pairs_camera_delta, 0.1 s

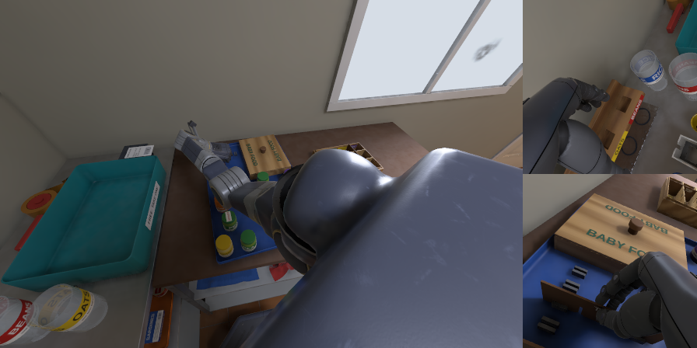R -179 -79 898, -5 38 92, 96 -24 15, 0, tips 15 38 125, 24 54 126, 6 53 126, -10 40 66, -21 40 59. L -527 324 128, 0 68 73, 90 32 -29, 96, tips 15 12 123, 21 -106 124, 4 -106 125, -13 -107 122, -28 -104 102. Base. Head -56 47. Camera 662, 0 -68 -73

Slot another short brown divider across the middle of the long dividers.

R: position x=+0 y=+0 z=+0 grip=+1 thumb thumb_x=+1 thumb_y=+13 thumb_z=-5 index index_x=-2 index_y=-5 index_z=-2 middle middle_x=-1 middle_y=-3 middle_z=-3 ring ring_x=+0 ring_y=+0 ring_z=-3 little little_x=+0 little_y=+0 little_z=-2 | L: position x=+0 y=+0 z=+0
